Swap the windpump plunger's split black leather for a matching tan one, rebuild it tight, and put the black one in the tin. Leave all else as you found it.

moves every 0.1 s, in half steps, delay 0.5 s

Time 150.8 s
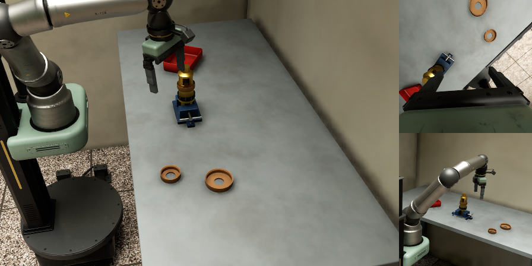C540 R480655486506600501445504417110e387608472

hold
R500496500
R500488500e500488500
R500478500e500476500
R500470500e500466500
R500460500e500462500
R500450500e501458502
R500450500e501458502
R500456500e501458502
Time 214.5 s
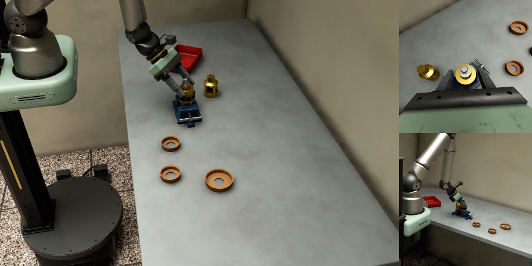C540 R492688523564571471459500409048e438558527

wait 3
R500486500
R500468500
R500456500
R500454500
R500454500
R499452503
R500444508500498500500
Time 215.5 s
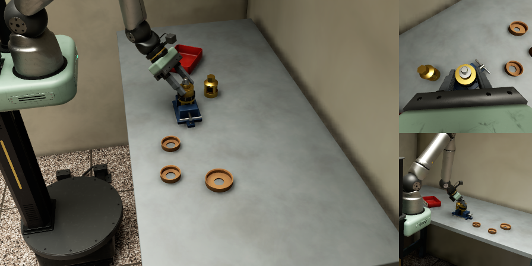C540 R492686523564571471458500409048e437557527

R499444517500496500500
R497472545500494500500
R496510575498490501500
R496540589498484501500
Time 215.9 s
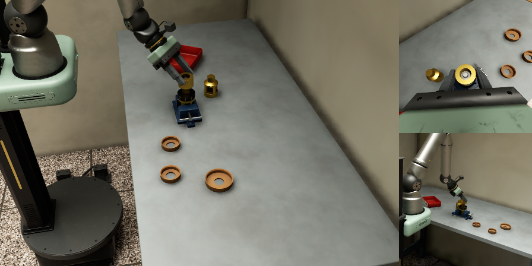C540 R492676523564571471458500409048e427550528

R494558590500482500500
R494566588502480499500
R495572585500480500500
R495580573500482500500
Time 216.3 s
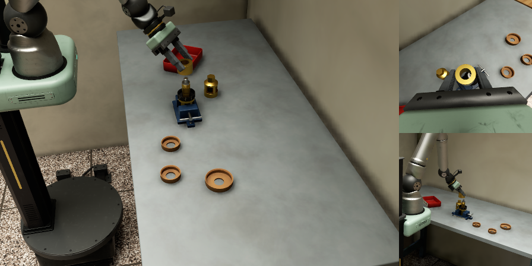C540 R491668530565572474462500408048e417544532

R495588558500484500500
R496580535502488499500
R496566516502492499500
R499542504500496500500
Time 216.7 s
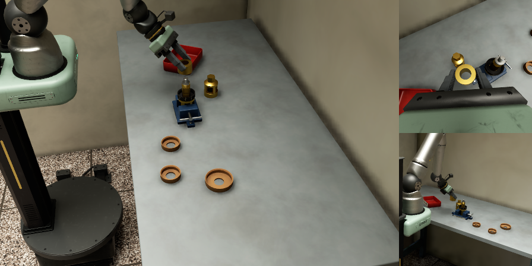C540 R490681550568572483475500403048e430552538

R498524501
hold
hold
hold
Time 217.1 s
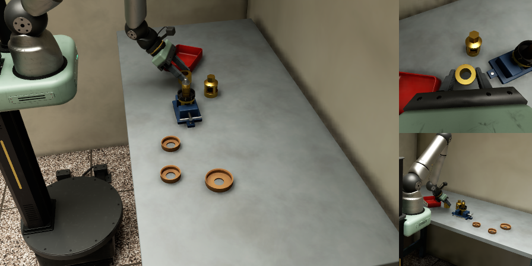C540 R489699561569572490486500401048e447568544

R502500499500500500514
hold
hold
hold
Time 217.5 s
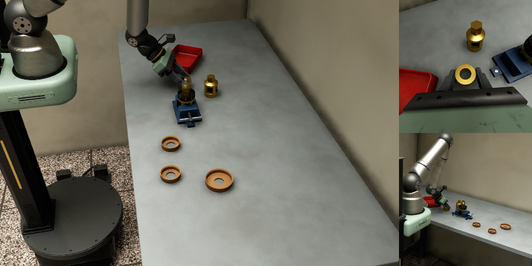C540 R489704561569572491487500401048e452574545

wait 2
R500482500
R499462496
R500440479500504500500
R503426457501508502500
R504422440501510504500
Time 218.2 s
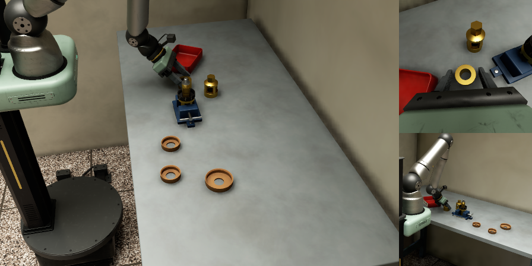C540 R490704561569572491487500401062e452575545

R506426431501512504503
R507430429501516504500
R505432427499516504500
R506436425502516506500
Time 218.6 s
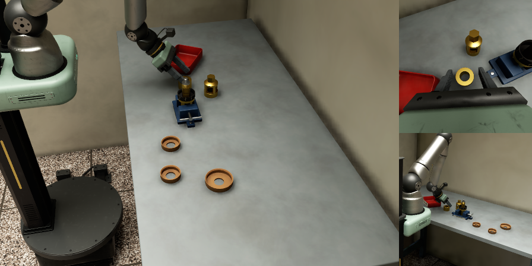C540 R489697559569572490486500401062e447567543

R505446423502516506500
R506486431501514504500
R504532444499512503500
R505572461499512504500
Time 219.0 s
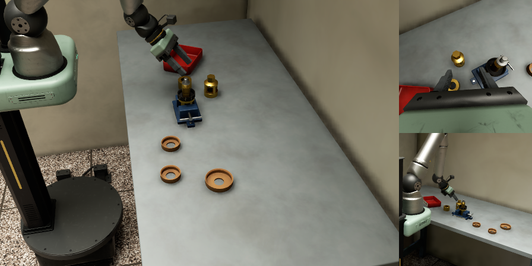C540 R491680545566574484476501403065e430551535

R500588481501510504500
R500580494
R499560498500502500500
R498536501
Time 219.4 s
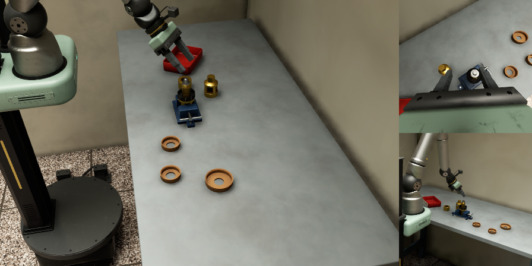C540 R492670529561576478465501406065e418544531

R500520500
hold
hold
hold
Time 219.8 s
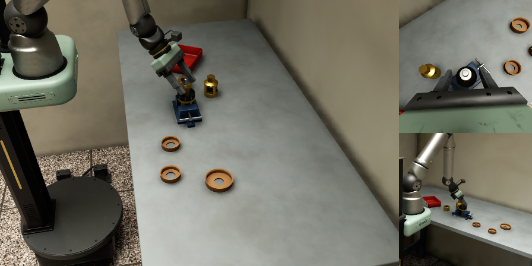C540 R492687523557578474459500409065e434555527

R501500502500500500497
R500500500500500500496
hold
R500500500500500500497
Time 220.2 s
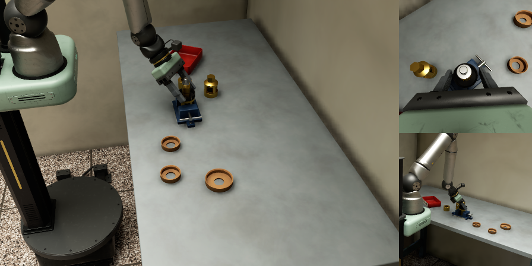C540 R492692523557578474459500409065e440559525

hold
R500500500500500500497
hold
hold
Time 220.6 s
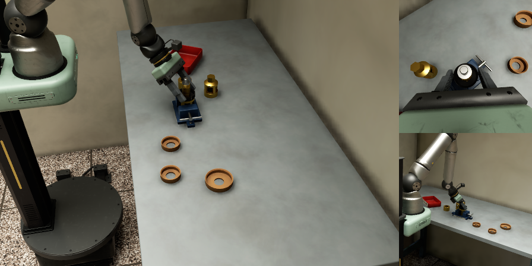C540 R492692523557578474459500409061e440559525

hold
hold
R500484500
R500468500
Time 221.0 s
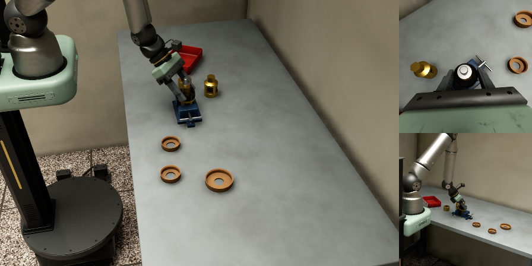C540 R492692523558578474459500409056e440559525

R500458500
R500458500
R500456500
R500454500
R499450503
R497452511
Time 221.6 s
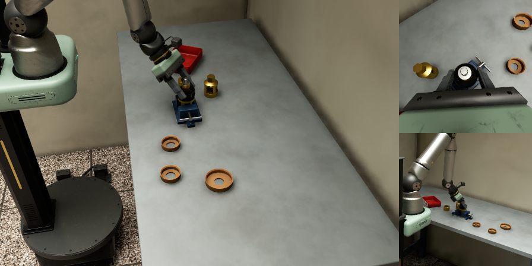C540 R492689523558577474459500409055e436556526

R495470544500496500500
R491492578500494500500
R488512598500492500500
R486526603500488500500
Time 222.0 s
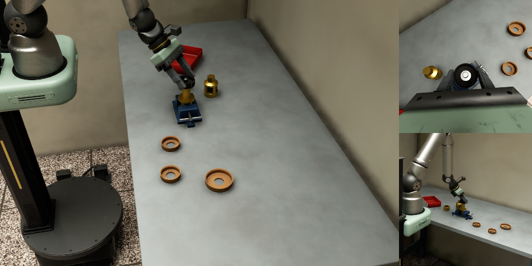C540 R492679523558578474459500409055e427549529

R486532605500486500500
R485532607500486500500
R485532607500486500500
R487532607500486500500
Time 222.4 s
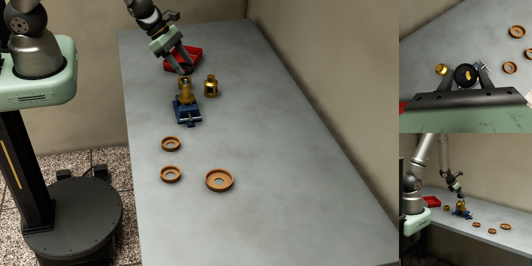C540 R491672532558578475461500408055e420545534

R487532607500486500500
R484532605500486500500
R484530605502486499500
R488530602502488499500
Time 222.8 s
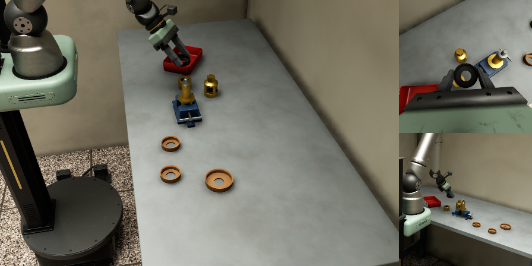C540 R488679555560577481470500405055e426550543

R487526588500492500500
R490520568500494500500
R493512544
R497506524
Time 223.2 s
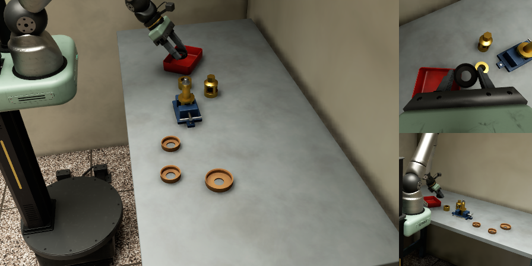C540 R484686579562577487480499402055e433557555

R500502508
R501500502
hold
hold
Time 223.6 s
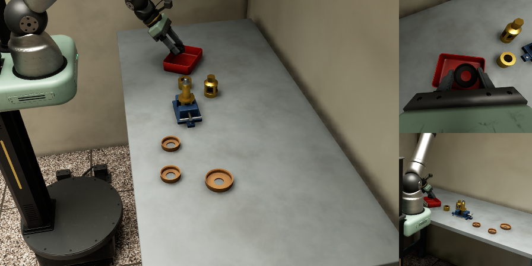C540 R482691598563577491487500401055e436564566

R506512500
R515526502500498500500
R521542502
R521550502e538546509
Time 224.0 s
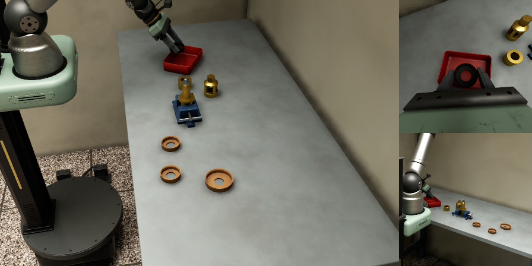C540 R481692601563577492487500401055e436565568

R515548502
R508538500
R502522499
R500512500
